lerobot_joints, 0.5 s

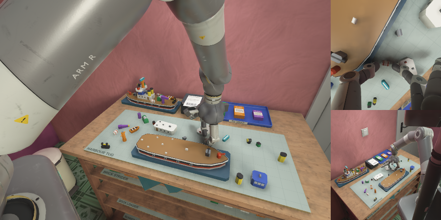R joints 19 46 26 95 -37 51 -51, 653 8 43, 2 3 -100, 57 82 4, 32, tips 0 -29 176, 30 125 157, 0 26 178, -30 125 157. Torso joints 702. Base. Camera 191 -269 505, 56 64 -53, 73 -68 -5
{"j1.pos": 18.8, "j2.pos": 46.0, "j3.pos": 25.6, "j4.pos": 94.6, "j5.pos": -37.5, "j6.pos": 50.9, "j7.pos": -51.3, "grip.pos": 21, "thumb_x.pos": 0.0, "thumb_y.pos": -28.9, "thumb_z.pos": 175.8, "index_x.pos": 30.3, "index_y.pos": 124.9, "index_z.pos": 156.8, "middle_x.pos": 0.0, "middle_y.pos": 26.5, "middle_z.pos": 178.0, "ring_x.pos": -30.3, "ring_y.pos": 124.9, "ring_z.pos": 156.6, "t1.pos": 701.6, "forward.pos": 0.0, "left.pos": 0.0, "turn_left.pos": 0.0}

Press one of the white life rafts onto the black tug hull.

{"j1.pos": 18.5, "j2.pos": 46.8, "j3.pos": 25.3, "j4.pos": 94.7, "j5.pos": -37.6, "j6.pos": 49.9, "j7.pos": -50.6, "grip.pos": 22, "thumb_x.pos": 0.0, "thumb_y.pos": -28.4, "thumb_z.pos": 175.6, "index_x.pos": 30.3, "index_y.pos": 124.1, "index_z.pos": 156.6, "middle_x.pos": 0.0, "middle_y.pos": 26.4, "middle_z.pos": 178.0, "ring_x.pos": -30.3, "ring_y.pos": 124.5, "ring_z.pos": 156.9, "t1.pos": 701.6, "forward.pos": 0.0, "left.pos": 0.0, "turn_left.pos": 0.0}
